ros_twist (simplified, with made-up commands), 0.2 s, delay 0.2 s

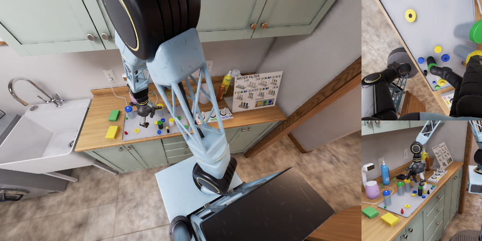R 543 167 1048, 0 -1 -100, 73 -68 0, 43, tips 0 -37 162, 30 118 162, 0 29 160, -30 124 158. Camera 6 173 1732, 53 -24 -81, -41 -91 0

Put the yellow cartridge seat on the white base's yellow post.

twist: {linear: {x: 0.090, y: 0.208, z: -0.133}, angular: {x: -0.01, y: -0.03, z: -0.18}}
gripper: {position: 0.039}
thumb: {thumb_x: 0.000, thumb_y: 0.001, thumb_z: -0.003}
index: {index_x: 0.000, index_y: 0.000, index_z: 0.000}
middle: {middle_x: 0.000, middle_y: -0.005, middle_z: -0.003}
ring: {ring_x: 0.000, ring_y: -0.007, ring_z: 0.005}
